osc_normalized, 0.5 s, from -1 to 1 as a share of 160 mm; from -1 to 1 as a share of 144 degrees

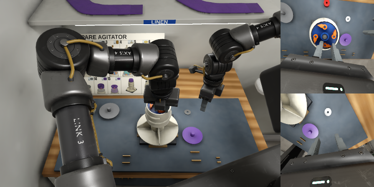R 490 -209 134, 0 0 -100, 64 -77 0, 49. L 486 -10 194, 21 -14 -97, -51 -86 1, 27. Base. Camera 27 221 814, 65 -22 -73, -34 -94 -2

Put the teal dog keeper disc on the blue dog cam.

[0.000, 0.000, 0.000, 0.000, 0.000, 0.000, 0.11, -0.009, 0.007, 0.059, 0.000, 0.000, 0.000, 0.24, 0.000, 0.000, 0.000]
